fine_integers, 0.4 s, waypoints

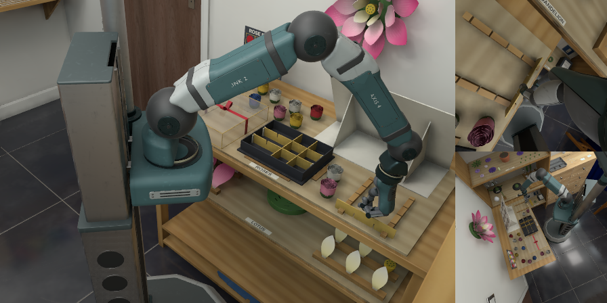R 554 -48 74, -41 54 -74, 31 -68 -67, 0, tips 43 59 112, 21 47 121, 5 33 87. Base. Camera 38 -822 859, 15 79 -59, 99 -15 5
55431,-4838,7350,-23607,-5862,3735,0,4299,5937,11183,2085,4734,12139,550,3344,8664,0,0,0

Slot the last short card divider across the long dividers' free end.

55492,-4831,3582,-23626,-5858,3744,0,4300,5833,11185,2086,4733,12076,549,3377,8700,-5,0,-5
